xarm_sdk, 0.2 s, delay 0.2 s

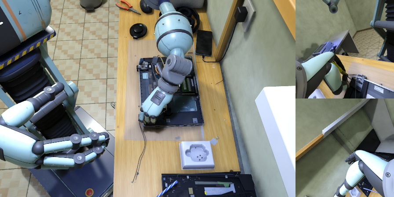R 506 -37 492, 7 94 -32, 99 -10 -8, 96, tips 15 -12 123, 21 106 124, 4 106 125, -13 107 122. L 439 207 75, -6 -4 -100, -9 100 -3, 0, tips 18 -34 106, 19 -55 108, 7 -44 67, -10 -41 59. Camera 707 -103 814, -36 41 -84, 74 67 1
right.set_servo_cartesian([505.6, -36.8, 492.2, -165.9, -70.7, 70.8])
right.set_gripper_position(850)
right.move_thumb(14.9, -12.0, 123.1)
right.move_index(21.1, 105.6, 124.2)
right.move_middle(3.9, 106.3, 125.3)
right.move_ring(-12.5, 106.7, 121.6)
left.set_servo_cartesian([439.4, 207.4, 75.3, -178.1, -3.4, -175.0])
left.set_gripper_position(3)
left.move_thumb(17.8, -34.3, 105.9)
left.move_index(18.9, -55.4, 107.5)
left.move_middle(6.6, -43.8, 66.7)
left.move_ring(-9.8, -41.0, 58.6)

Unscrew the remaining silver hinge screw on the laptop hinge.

right.set_servo_cartesian([506.1, -36.9, 491.8, -165.9, -70.7, 70.9])
left.set_servo_cartesian([437.5, 206.6, 72.8, -180.4, -0.2, -148.4])
left.set_gripper_position(0)
left.move_thumb(18.7, -39.4, 103.2)
left.move_index(19.7, -50.4, 105.3)
left.move_middle(6.6, -43.8, 63.2)
left.move_ring(-9.8, -41.8, 56.9)
